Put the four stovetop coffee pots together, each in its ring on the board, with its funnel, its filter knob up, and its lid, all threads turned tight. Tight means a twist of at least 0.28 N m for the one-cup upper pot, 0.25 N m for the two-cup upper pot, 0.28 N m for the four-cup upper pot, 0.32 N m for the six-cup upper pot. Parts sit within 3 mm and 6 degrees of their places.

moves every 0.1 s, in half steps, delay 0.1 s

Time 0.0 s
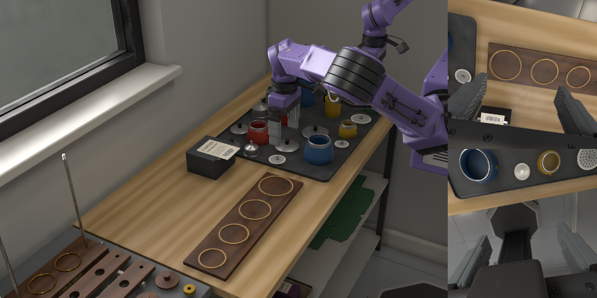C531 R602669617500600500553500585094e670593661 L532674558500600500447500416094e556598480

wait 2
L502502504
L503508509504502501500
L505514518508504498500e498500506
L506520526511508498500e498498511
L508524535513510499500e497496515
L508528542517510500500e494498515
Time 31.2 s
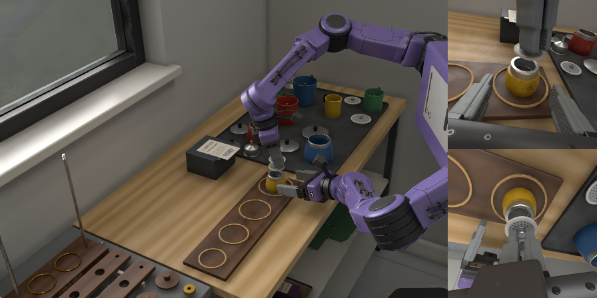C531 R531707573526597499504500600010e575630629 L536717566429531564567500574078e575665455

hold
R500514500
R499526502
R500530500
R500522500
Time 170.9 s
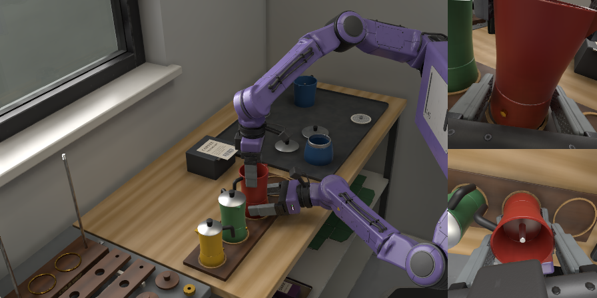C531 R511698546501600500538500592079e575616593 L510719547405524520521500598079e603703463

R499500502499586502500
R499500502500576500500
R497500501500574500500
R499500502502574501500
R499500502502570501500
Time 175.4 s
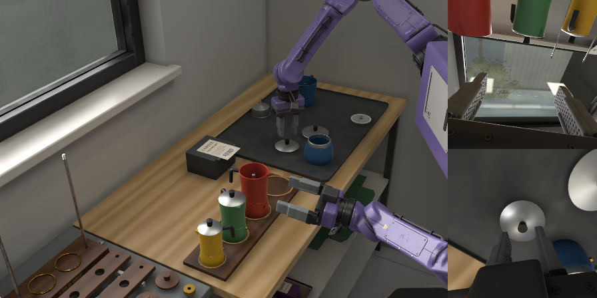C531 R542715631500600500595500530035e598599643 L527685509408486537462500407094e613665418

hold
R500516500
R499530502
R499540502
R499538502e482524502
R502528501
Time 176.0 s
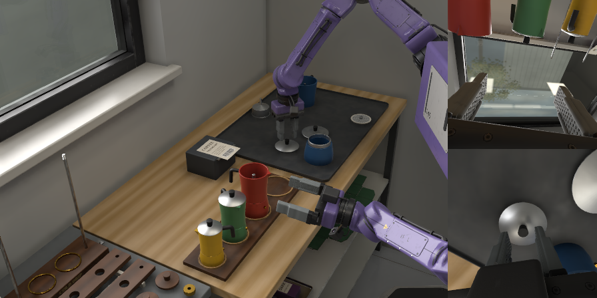C531 R542721631500600500595500530035e595602643 L527685509408486537462500407094e613665418

R502516501
hold
R500502500500500500464
hold
hold
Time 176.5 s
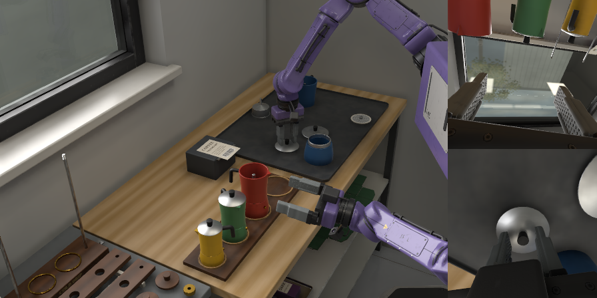C531 R542724631500600500595500530018e594604643 L527685509408486537462500407094e613665418

hold
R500498500
R499484497
R497468491
R490452469500496500500
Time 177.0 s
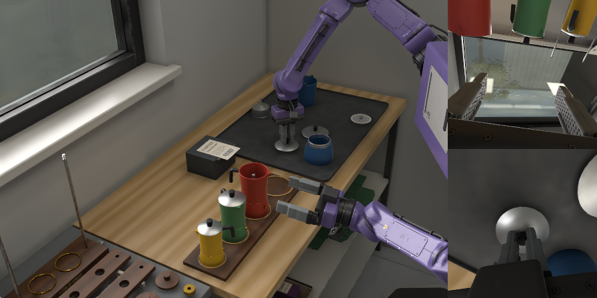C531 R542721631500600500595500530014e595602643 L527685509408486537462500407094e613665418

R481442443500494500500
R472432417500490500500e498472464
R463426402500488500500e494474457
R460424392500488500500e490478452
R460426392500488500500
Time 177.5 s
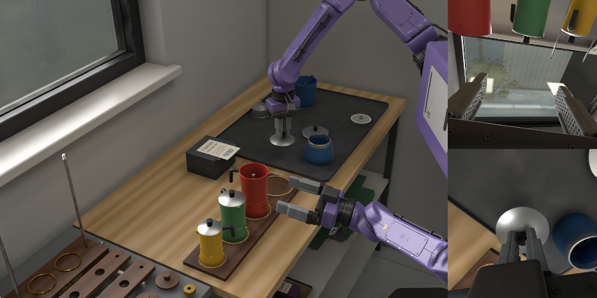C531 R536708615500600500593500537014e595596637 L527685509408486537462500407094e613665418

R461428388498486499500
R459432387498486499500
R459438384498486499500e479500439
R457444383500486500500e476506437
R456450380499486502500e471514433
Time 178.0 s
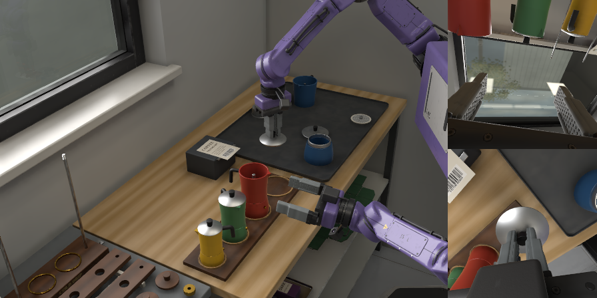C531 R527692588500600500589500546014e591593622 L527685509408486537462500407094e613665418

R456456377499486502500e469520425
R455470374499486502500e465532417
R454480373500486500500e464546412
R452492372500484500500e462562408
R456500380499486502500
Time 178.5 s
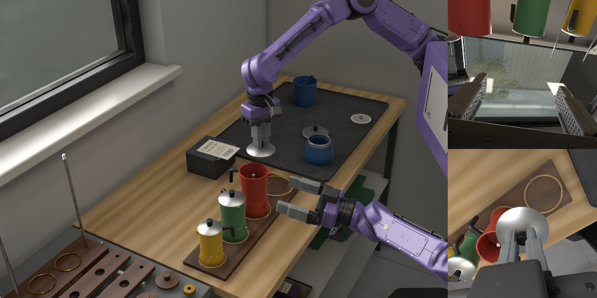C531 R516683560501600501583499556014e583599604 L527685509408486537463500407094e613665418

R472504417499490502500
R487502462
hold
hold
hold
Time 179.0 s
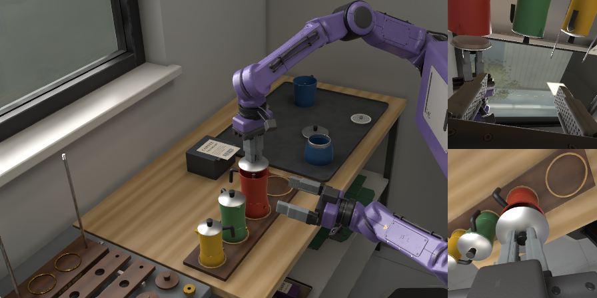C531 R511684546500600500579500561014e579609591 L527685509408486537462500407094e613665418

hold
hold
R499516502
R499530502
R500532500
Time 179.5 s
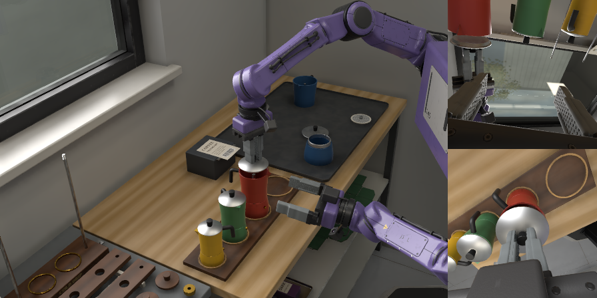C531 R511686546500600500579500561014e578610591 L527685509408486537462500407094e613665418

R500522500
R500514500
R500508500
hold
R500502500500500500521
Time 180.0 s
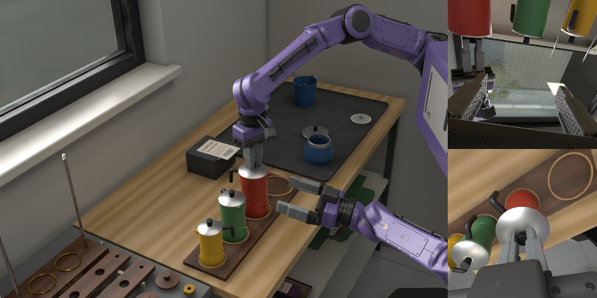C531 R511690546500600500579500561014e578611591 L527685509408486537462500407094e613665418

hold
hold
hold
R502494501
R504476505
R511460512500500500540
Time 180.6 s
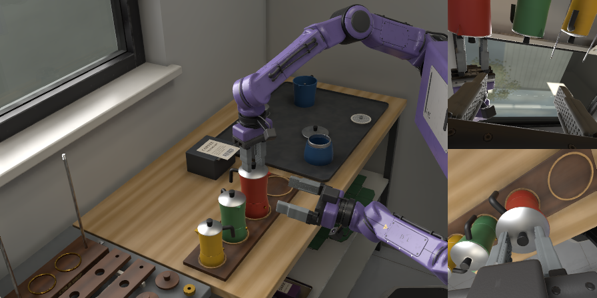C531 R511689546500600500579500561035e578611591 L527685509408486537462500407094e613665418

R529458535500500500540
R550470561500500500537
R571486588e543424586
R584498604e549428597
R589508610e555438599
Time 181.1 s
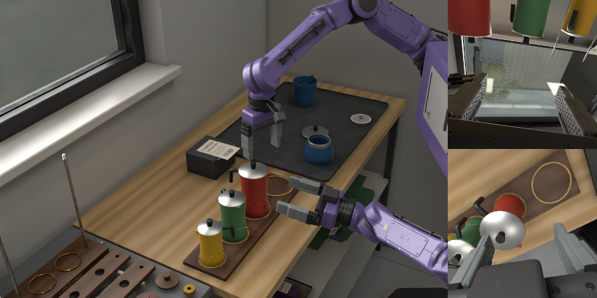C531 R521683558499600500579500561086e586595606 L527685509408486537462500407094e613665418

R591516611e562448594
R591522611e562460589
R591528611e563470585
R589536610e561480581
R589546607
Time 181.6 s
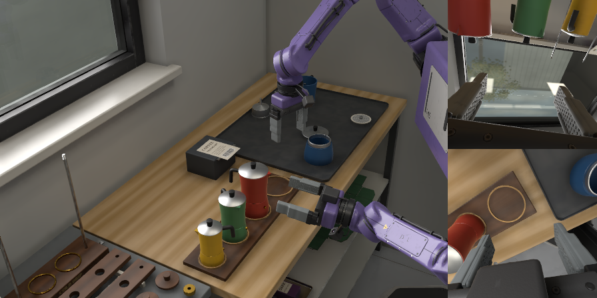C531 R540686581499600500579501561086e598587623 L527685509408486537462500407094e613665418

R586554604
R585562602
R582570600e539508556
R574572590e529512549
R551550560e516510530
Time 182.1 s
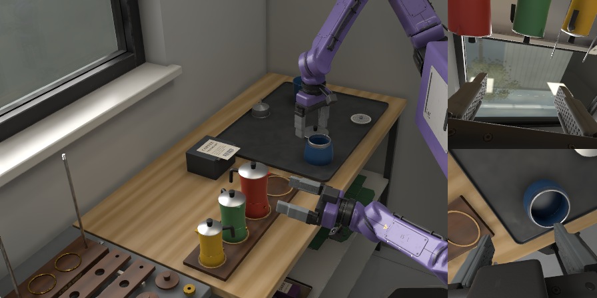C531 R561701607500600500579501561086e611587641 L527685509408486537462500407094e613665418

R524524529e505502511 L500500500
Re500498500
hold
R500500500
hold
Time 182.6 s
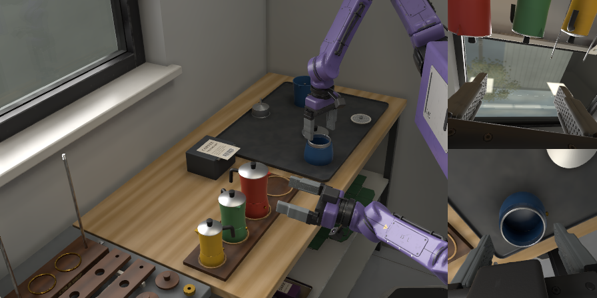C531 R566706613500600500579500561086e612587642 L527685509408486537462500407094e613665418

hold
R502500501
R501500503
hold
hold
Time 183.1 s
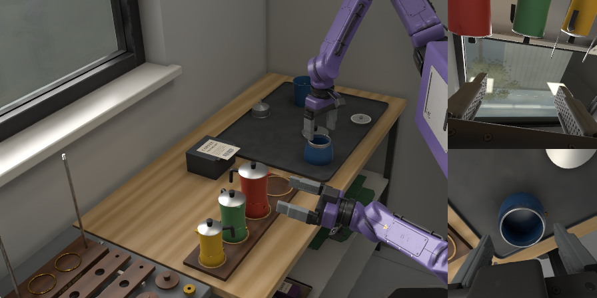C531 R566706613500600500579500561086e612587642 L527685509408486537462500407094e613665418

hold
hold
R500514500
R500530500
R500540500
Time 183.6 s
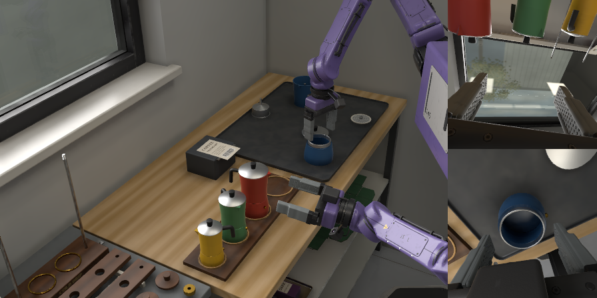C531 R566708613500600500579500561086e610588641 L527685509408486537462500407094e613665418

R500538500
R500526500
R501514498
R501506498
R500502500
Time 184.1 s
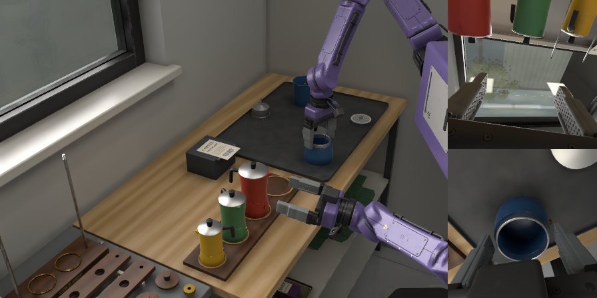C531 R566714613500600500579500561086e605590639 L527685509408486537462500407094e613665418

hold
hold
R500500500500500500460
R500500500500500500460
R500500500500500500460
R500500500500500500490
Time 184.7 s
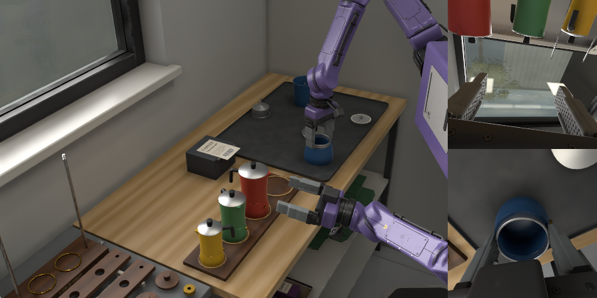C531 R566714613500600500579500561071e605590639 L527685509408486537462500407094e613665418

R500492500500500500490
R497480498500500500490
R487468486
R471464468e501498498
R450462446
R429464427
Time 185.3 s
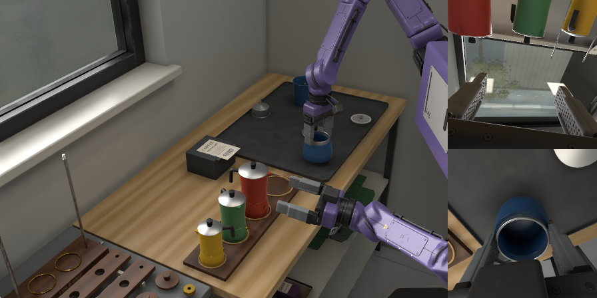C531 R563709611500600500579500561071e607588639 L527685509408486537462500407094e613665418

R418468414
R416472408
R414480406e441524445
R414492406
R413506408
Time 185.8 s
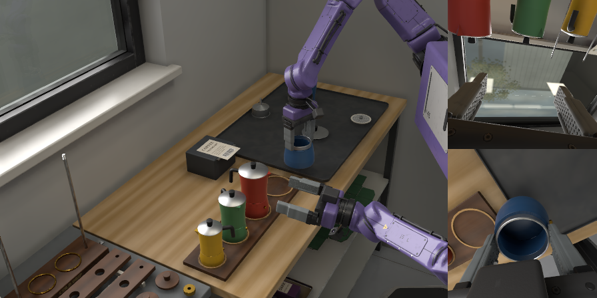C531 R545702592501600501579499561071e595591628 L527685509408486537463500407094e613665418

R414520409
R432522426
R462514457
hold
hold
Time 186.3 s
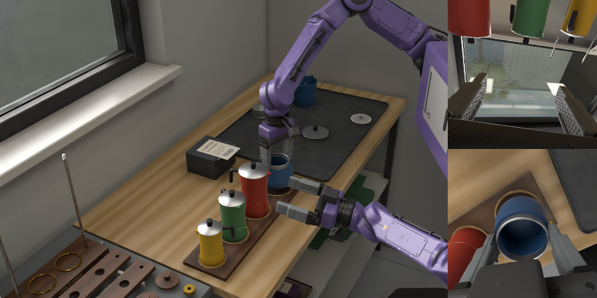C531 R528706573501600500579499561071e583601613 L527685509408486537462501407094e613665418

hold
hold
R499514502
R498528503e489518502
R499532504
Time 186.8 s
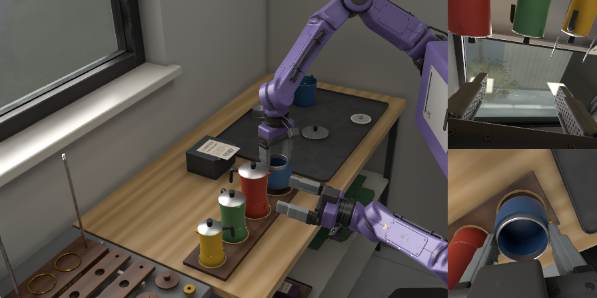C531 R528707573500600500579500561071e582602613 L527685509408486537462500407094e613665418

R499522502
R500512500
R501506498
hold
R502502501500500500515
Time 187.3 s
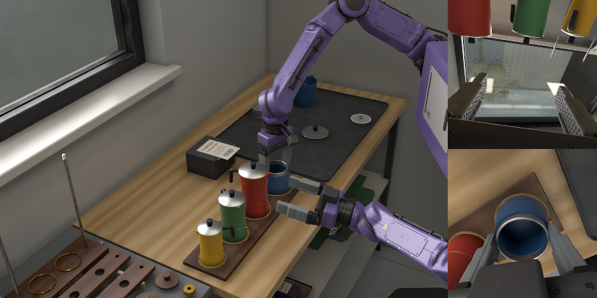C531 R528712574500600500579500561071e581604613 L527685509408486537462500407094e613665418

hold
hold
hold
R500496500
R501476506
R500456517
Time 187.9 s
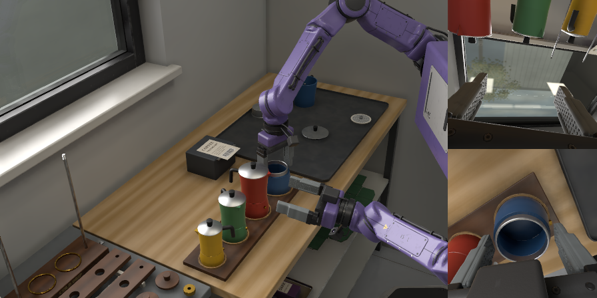C531 R528712574500600500579500561086e581604613 L527685509408486537462500407094e613665418

R499450548
R498458581e528480561
R496470614e530488579
R494478635500500500460e533496589
R495482645500500500460e538500589
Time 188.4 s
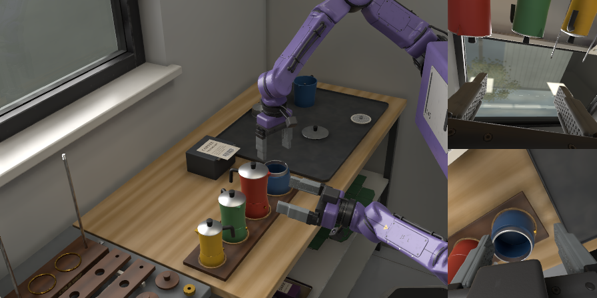C531 R528703587500600500579500561086e586599623 L527685509408486537462500407094e613665418

R495482647500500500463e540506583
R495480647e541510577
R496482646e539514571
R495486647e537520567
R495492647e531526560
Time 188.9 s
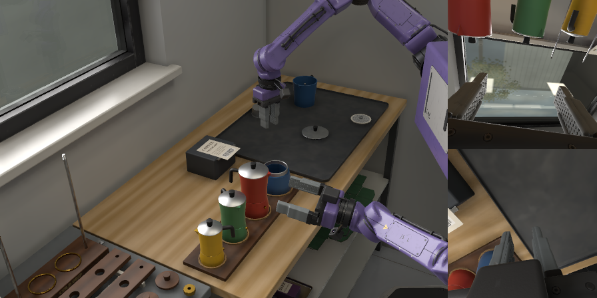C531 R527698621499600499579501561028e596601643 L527685509408486537462500407094e613665418

R494500649e526534554
R494506646e520538548
R495512647e512544542
R495518645e505548535
R495526645e495554528
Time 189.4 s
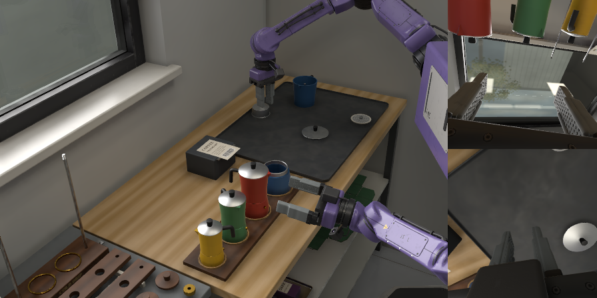C531 R525699659500600499579501561028e602611657 L527685509408486537462500407094e613665418

R495532645e485560521
R493536644e476568513
R496540633e469574506
R496528590
hold
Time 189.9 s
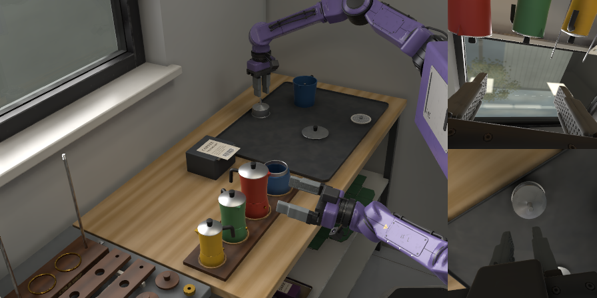C531 R525706688500600499579500561028e599623660 L527685509408486537462500407094e613665418

R495500507
hold
R498500499
R499504502
R499516502
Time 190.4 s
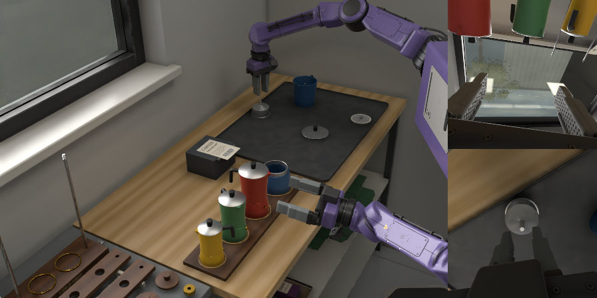C531 R524707693500600500579500561028e597627660 L527685509408486537462500407094e613665418

R498528499
R499538497
R498540499
R500530500
R500518500500500500500
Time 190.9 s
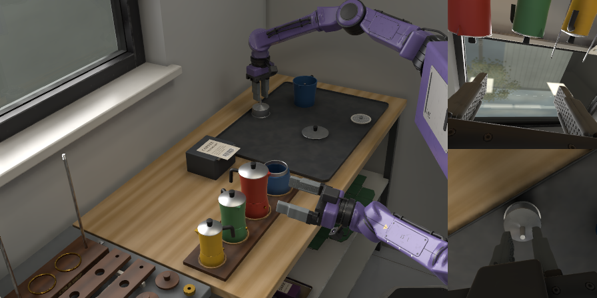C531 R524714693500600500579500561028e596630660 L527685509408486537462500407094e613665418

hold
R498500499500500500471
hold
R500500500
hold
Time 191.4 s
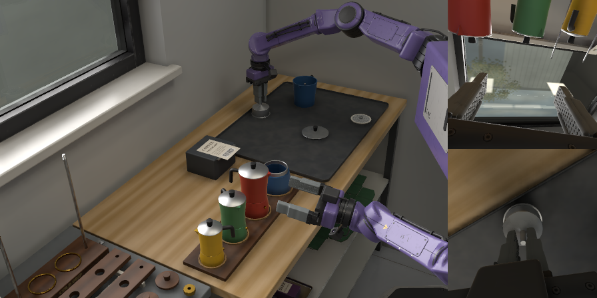C531 R524716693500600500579500561007e595631659 L527685509408486537462500407094e613665418

R500498500 L502500508
R501484496 L510500546
R501468488 L521500590e458558544
R502452462500498500500 L527500619e446578565
R504444435 L529500627e444584581
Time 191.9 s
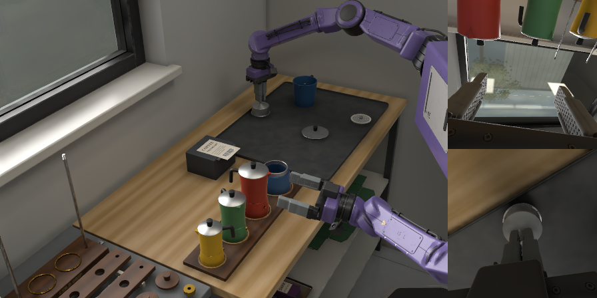C531 R524712692500600500579500561007e597627660 L529685519408486537462500407094e607673424

R504436406500496500500 L529500627e446580592
R505432387498496499500 L532500626e452574601
R506430378499494497500e525434488 L530500625e459568608
R506430375499494497500e518438481 L529498627e466562615
R506430375498494499500e515442474 L529500627e474556618
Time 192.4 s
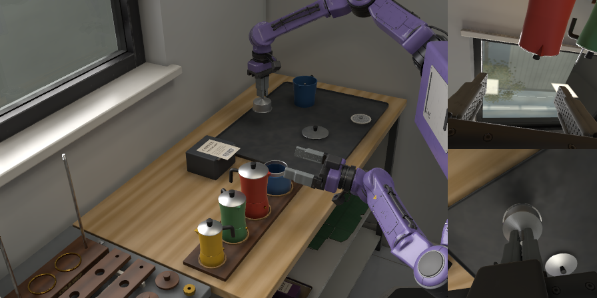C531 R525699672499600500577500563007e602614659 L535685546408486537463500407094e597688443

R505432372498494499500e510444468 L529500620e482546614
R507434371e505446462 L520500580
R505436370498494499500e498450457 L511498537
R506442368e496454453
R504446364498494499500e492458448
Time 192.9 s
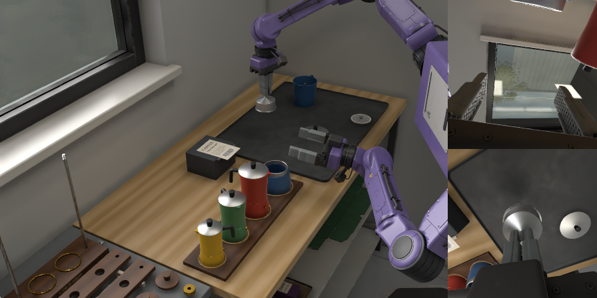C531 R526682640499600500574500567007e605598649 L541685569408486537463500407094e594697464

R505452362500494500500e487462445
R505456362500494500500e485464441
R506462361498494499500e481470436
R506468361498494499500e479474432
R506474358498494499500e477480428
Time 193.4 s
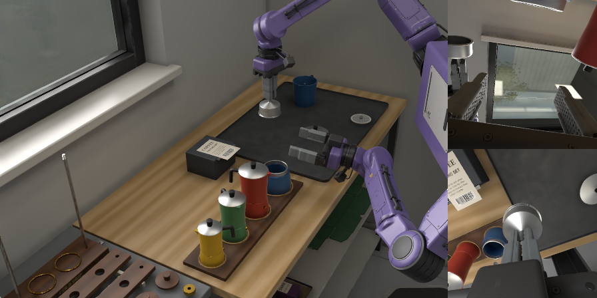C531 R527672608500600500571500570007e601590635 L541685568408486537463500407094e594697464

R506480358500494500500e476484425
R506486358500494500500e474490421
R504492367497494501500 L500500500
R503498407497496501500
hold
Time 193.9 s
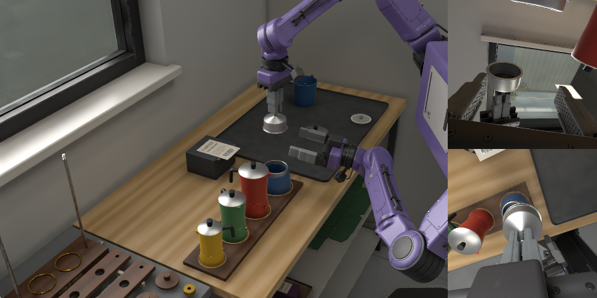C531 R528668579500600501568499573007e596588620 L541685568408486537463500407094e594697464

hold
hold
hold
hold
hold
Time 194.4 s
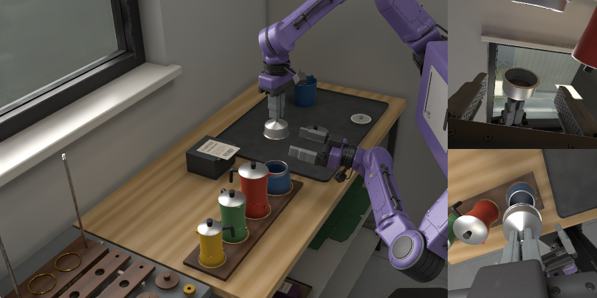C531 R528668574500600500568500574007e595588617 L541685569408486537462500407094e594697464

R501498498
R499498497 L499500502
hold
L498500499
hold
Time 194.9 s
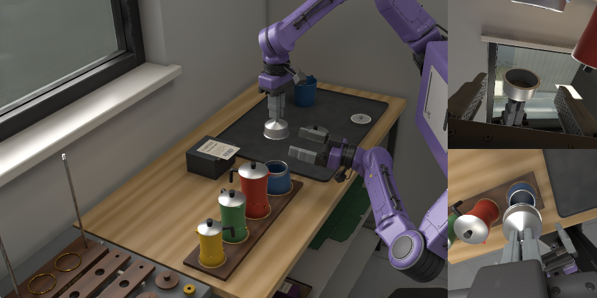C531 R528668573500600500568500574007e595588617 L540685568408486537462500407094e594697464

hold
hold
L482496509
L461494514
L448492520498500499500
L448492520
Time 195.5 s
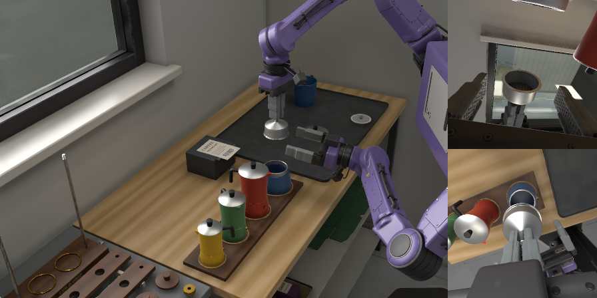C531 R528668573500600500568500574007e595588617 L537684570408486537463500407094e592696465

L448490520e480488522
L450492519
L466494513
L485498504501500498460
L497498501501500498460
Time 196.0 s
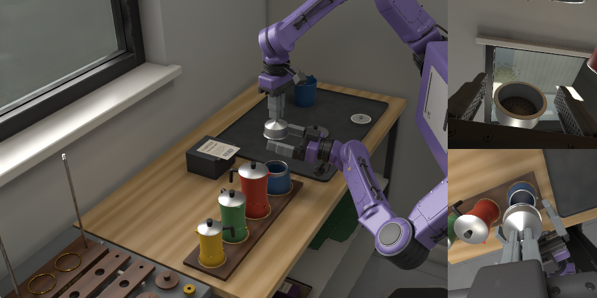C531 R528668573500600500568500574007e595588617 L525682574408487537463500407094e587692471

L501498498500500500460
L500498500500500500490
R502500501500500500525 L500500500500500500490
L500500500500500500490
hold
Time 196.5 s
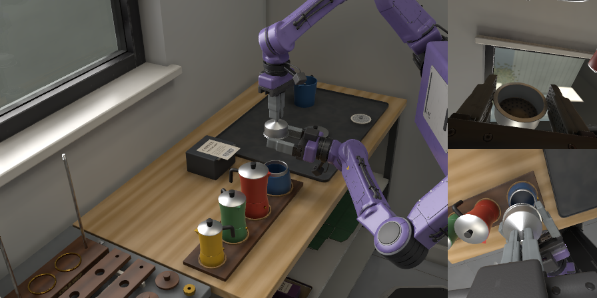C531 R528668573500600500568500574018e595588617 L525682574408487537463501407069e587692471

hold
R500496500
R501478506
R506460516500498500500 L500500500505502496500
R519458542499496497500 L502502501534504482500
R533472572499492497500e537488562 L502502501567508466500e518518505
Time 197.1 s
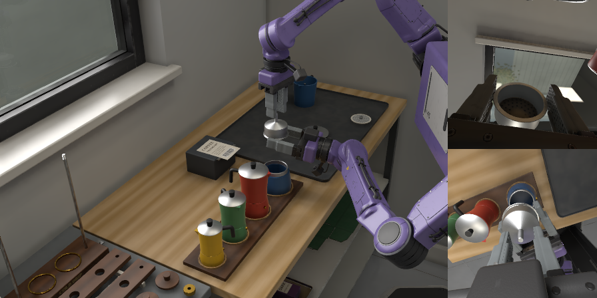C531 R528665574500600500567500574032e597587618 L525682574408487537462501407069e587692470

R546498600498492496500e546496588 L501504503590510455500
R557522615498490496500e553506600 L501504503596510452500
R563542619498490496500 L501506503596508452500
R569554615498488496500 L500506500596506452500e528526509
R572558610498488496500 L500504500596506452500
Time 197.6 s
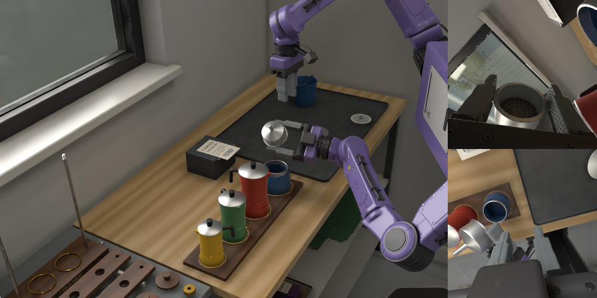C531 R539665596502600498562500578032e608586637 L525683574407494537469568434069e592697472

R578560609499488494500 L500504500598504453500e534528514
R580560609499490494500e574546590 L499504502598502453500
R582558603499490494500e578562591 L500506500593500453500
R572548582499492494500e570606602 L500502500579498460500
R557538561501492496500e557660607 L500502500560498469500
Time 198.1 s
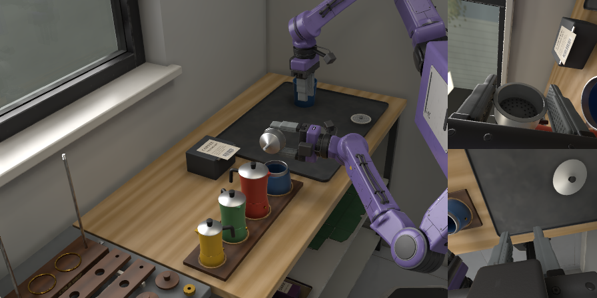C531 R558680624505600496554501584032e629601664 L525685575407502538506599511069e601704476

R545530551499494497500 L500502500550498476500
R542530548501496498500 L500504500548498477500
R547532552501496498500e543722530 L500502500551496475500e525514517
R553538556502494497500e552690499 L500502500557496471500
R562542565502494497500e570642483 L500502500563496468500
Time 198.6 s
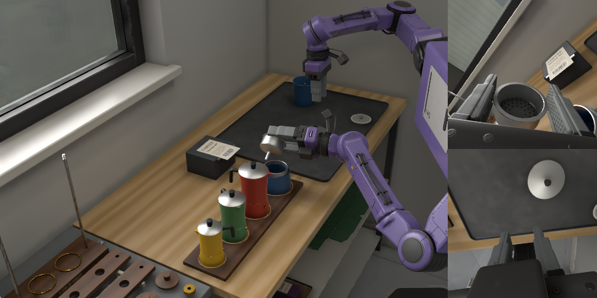C531 R568686634507600494550502586032e637642678 L525685575407505538524584548069e604706479

R574550573502494497500e593598474 L500504500574494463500
R587560582501494496500e613568466 L500504500584492459500
R596566586502492494500e625546460 L501506498590488455500
R601570587502492494500e625528453 L501510498587488455500
R601572582502492494500e617516447 L501510498563490468500
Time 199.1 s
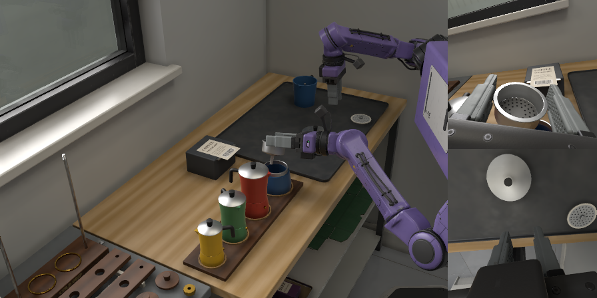C531 R588700653509599494545502589032e666669669 L525686575408512538539523589069e616711487

R602574580502492494500e610508442
R603574576502492494500e600498440 L500502500509498494500
R603574573501492496500e586488443 L500500500501500498500
R575554554501494496500e559486460
R538528529e530490482
